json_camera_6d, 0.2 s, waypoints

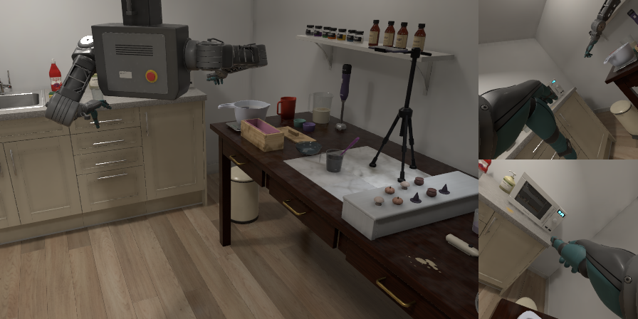R -120 -410 2351, 2 72 70, -24 -67 70, 0, tips 65 95 80, 23 81 105, 5 84 111, -14 78 106. L -674 -212 2020, 19 48 86, -34 85 -40, 96, tips 15 12 123, 21 -106 124, 4 -106 125, -13 -107 122. Base. Camera 1576, 1 -93 -38
{"right": {"position": [-0.120, -0.410, 2.351], "rotation": [-0.970, 0.184, -0.160, -0.243, -0.673, 0.699], "gripper": 0.000, "thumb": [0.065, 0.095, 0.080], "index": [0.023, 0.081, 0.105], "middle": [0.005, 0.084, 0.111], "ring": [-0.014, 0.078, 0.106]}, "left": {"position": [-0.674, -0.212, 2.020], "rotation": [0.920, 0.215, -0.328, -0.341, 0.851, -0.399], "gripper": 0.096, "thumb": [0.015, 0.012, 0.123], "index": [0.021, -0.106, 0.124], "middle": [0.004, -0.106, 0.125], "ring": [-0.013, -0.107, 0.122]}, "base": [0.000, 0.000, 0.000]}

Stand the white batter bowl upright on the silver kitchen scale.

{"done": true}
